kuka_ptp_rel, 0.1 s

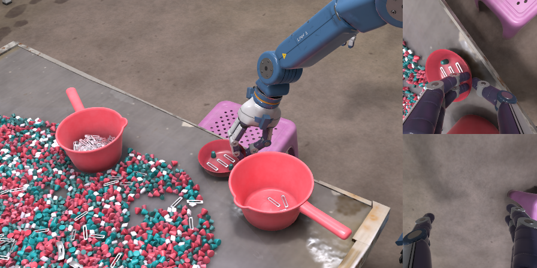R joints 115 0 62 0 -53 -90, 658 -225 22, 0 0 -100, 0 100 0, 126, tips 0 -75 146, 12 74 147, -12 74 147. L joints 126 17 84 -45 -29 70, 635 399 30, 24 25 -94, -62 -70 -35, 0, tips 0 9 145, 12 -7 146, -12 -8 146. Torso joints 209. Camera 89 1127 891, 51 -55 -66, -78 -62 -8

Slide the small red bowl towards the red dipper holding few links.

L: PTP_REL {A1 0.45, A2 0.17, A3 1.02, A4 -1.12, A5 0.32, A6 1.08}
L: GRIP(0.1)
